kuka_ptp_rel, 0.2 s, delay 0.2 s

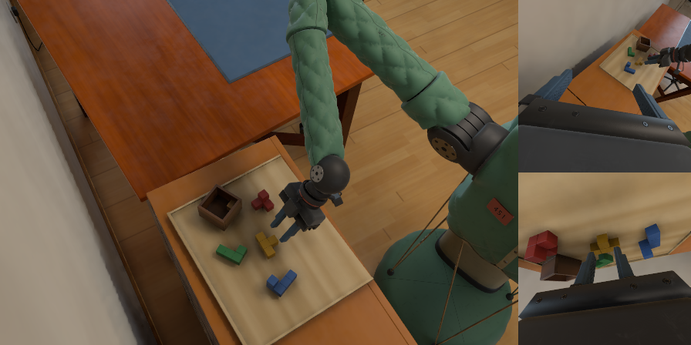R joints -11 115 17 141 -106 65 -99, 588 -386 64, 56 -14 -82, 24 97 0, 33. L joints 79 28 -37 106 -90 83 0, 747 5 311, 26 -78 -57, -95 -30 -2, 110. Torso joints 530. Camera 979 -54 1216, -35 -37 -86, -72 69 0

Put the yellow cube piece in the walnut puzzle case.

R: PTP_REL {A1 -1.91, A2 0.07, A3 -0.33, A4 -0.25, A5 -1.83, A6 -1.05, A7 0.64}
